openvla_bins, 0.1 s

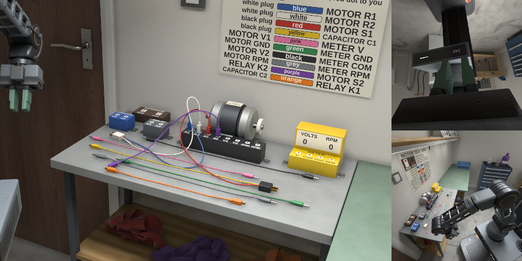R -450 -62 1270, 1 98 -18, 100 1 7, 19. Base. Camera 1492, 3 -91 -41

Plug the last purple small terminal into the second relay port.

128 128 128 128 128 128 51 137 128 124
